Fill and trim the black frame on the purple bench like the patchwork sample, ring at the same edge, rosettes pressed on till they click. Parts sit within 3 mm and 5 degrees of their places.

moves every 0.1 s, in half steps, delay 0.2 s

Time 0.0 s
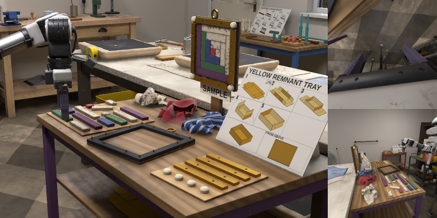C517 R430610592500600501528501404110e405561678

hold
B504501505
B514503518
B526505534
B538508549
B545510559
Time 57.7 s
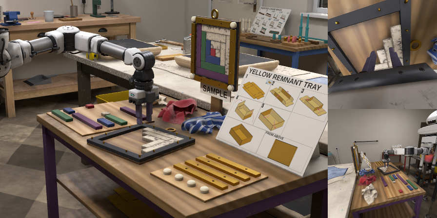C517 R480649698501600501570499572038e404579744

R445492585500506500500
R445494588501508501500
R445496588501508501500
R445498588500506500500
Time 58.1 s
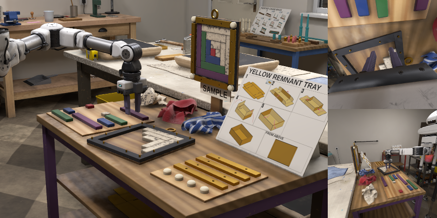C517 R468646717501600501573499569038e386577753

R445500588499506501500
R445502585499506501500
R445506585500506500500
R443508586500506500500
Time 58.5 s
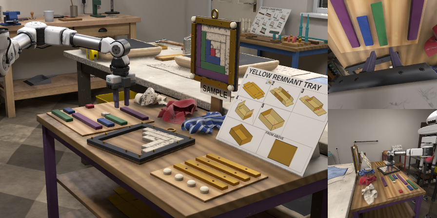C517 R456645736500600500576500564038e369577758

R445510588500506500500
R446514586501506501500
R449516578501504501500
R454518568500504500500
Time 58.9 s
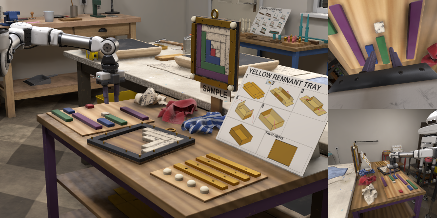C517 R444647755500600500579500561038e354578759

R465518556
R474518543
R483516526
R491512514
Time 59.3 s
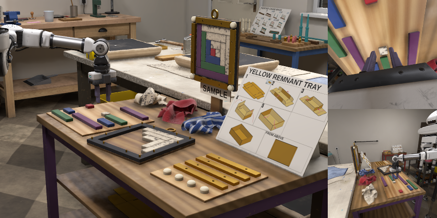C517 R434651770500600500581500558038e345580759

R497506506
hold
hold
hold
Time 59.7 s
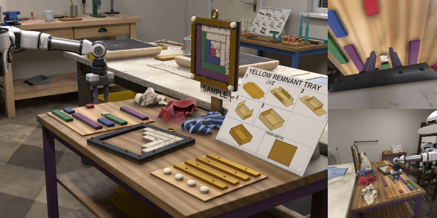C517 R431653774500600500581500558038e343582759

hold
R503500494
R506502489
R514506479501502501500
R520512468e515510502
R522518461
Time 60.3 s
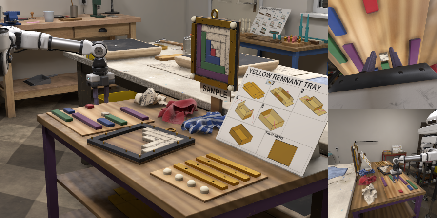C517 R432653773500600500581500558038e344582759

R520526463500502500500
R514530477
R508528490
R501522499
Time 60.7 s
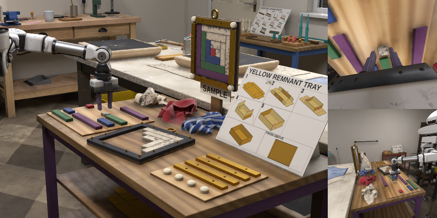C517 R437658765499600501582500557038e348584759

R500514500
hold
hold
R500500500500500500462
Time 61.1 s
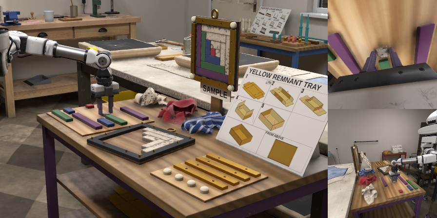C517 R437662764500600500582500557038e349586759

hold
hold
hold
hold
hold
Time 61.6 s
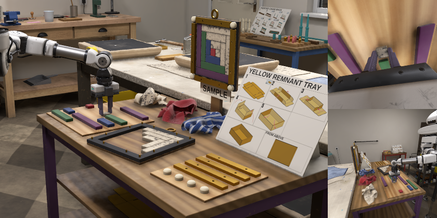C517 R437662764500600500582500557031e349587759

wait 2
R500492500
R501482499
R503468494
R509456483
R522452461500498500500
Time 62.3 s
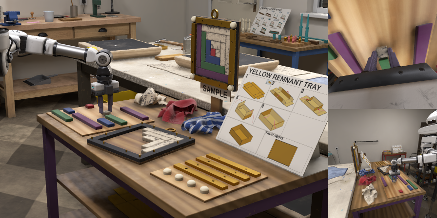C517 R437660764500600500582500557031e349586759

R536456438500496500500
R544464420500494500500
R548472410500494500500
R551480408500494500500
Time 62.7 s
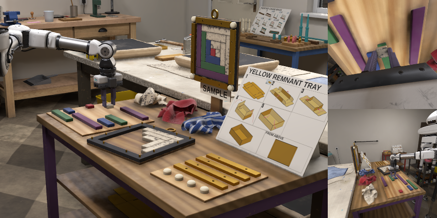C517 R443650754500600501581500559031e353580759

R553486406499494499500
R553492404497492500500
R553494404499492501500
R554498405500492500500
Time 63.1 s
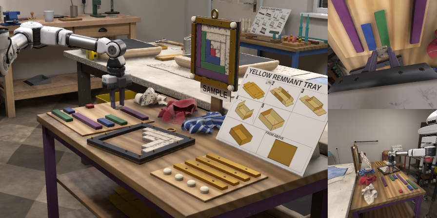C517 R454646734500600501578500563031e366577758

R553500406499492499500e581506476
R552502405499492499500e578508473
R552506405499492499500e584508465
R553510406500494500500e583510460
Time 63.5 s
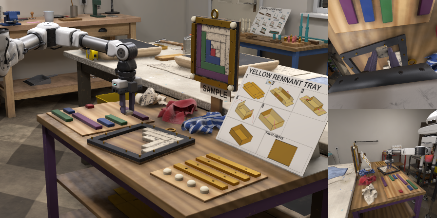C517 R466646713500600500574500567031e384577754

R551512408500494500500
R548516413499494499500
R544520420499496499500
R536520435500496500500
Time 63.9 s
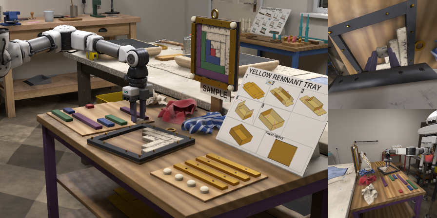C517 R478648692500600500570500571031e402579745

R527520452
R517516468
R508512482
R505506493
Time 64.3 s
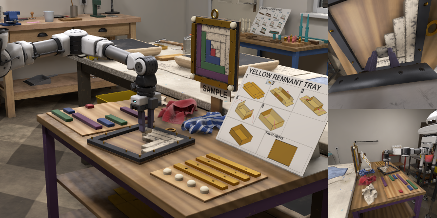C517 R485652680499600500569500573031e415582736

R501502499
hold
hold
hold
R497504500
